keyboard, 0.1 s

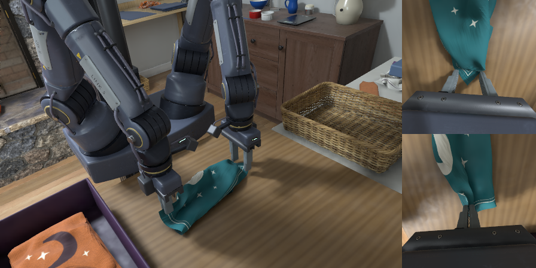R -132 518 479, 0 100 0, 61 0 -79, 2. L 60 534 645, 0 100 0, -55 0 84, 46. Base. Camera 558, -6 55 83, 100 10 0

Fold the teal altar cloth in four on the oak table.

R> x1 L> a1 f3 s1
